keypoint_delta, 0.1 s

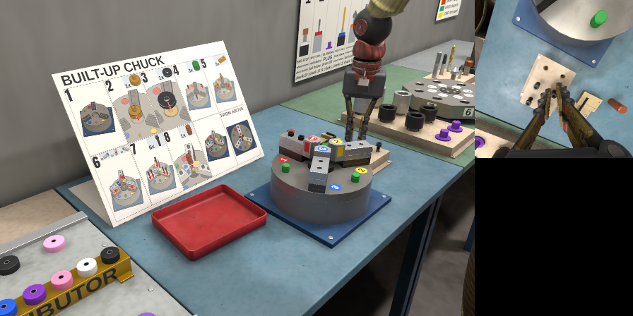R 299 442 933, 0 100 0, -96 0 27, 11. Camera 507, 0 47 88, 100 -1 0

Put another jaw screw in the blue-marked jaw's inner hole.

R500496500489499503510499497
